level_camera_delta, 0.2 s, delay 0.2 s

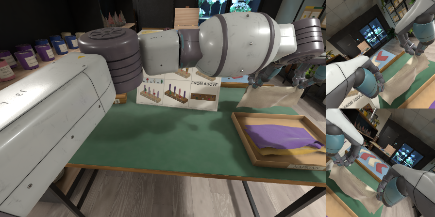R 560 272 529, 1 97 25, -11 -24 96, 0, tips 22 50 152, 30 68 154, 7 64 152. L 382 275 535, 1 97 23, -24 22 -94, 0, tips 22 -53 151, 31 -68 153, 6 -66 152. Base. Head 4 37. Camera 449, 0 60 80, 100 0 0

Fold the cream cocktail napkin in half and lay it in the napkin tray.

R511519523502501499500t502522491i500485494m499498499 L511519524502500499500t502482492i499513495m500501499 B500500500 E500500
